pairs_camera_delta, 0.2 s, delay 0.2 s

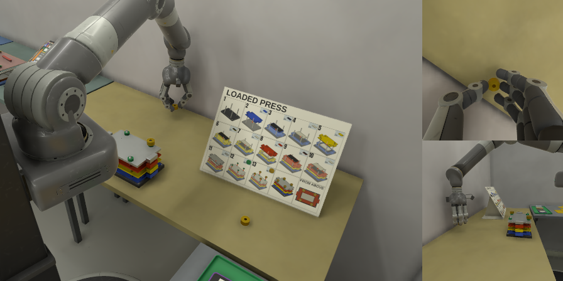R -150 -157 1447, -8 81 58, -99 0 -14, 22, tips 0 -21 176, 30 15 177, 0 25 179, -30 15 177. Base. Camera 794, 7 -81 -58

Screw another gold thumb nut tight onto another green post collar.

position x=-26 y=+3 z=-60 rotation rx=-0.4 ry=-11.3 rz=-7.6 grip=-15 thumb thumb_x=+0 thumb_y=+3 thumb_z=-1 index index_x=+0 index_y=+2 index_z=+1 middle middle_x=+0 middle_y=-9 middle_z=-2 ring ring_x=+0 ring_y=+2 ring_z=+1 | base forward=+0 left=+0 turn_left=+0.0
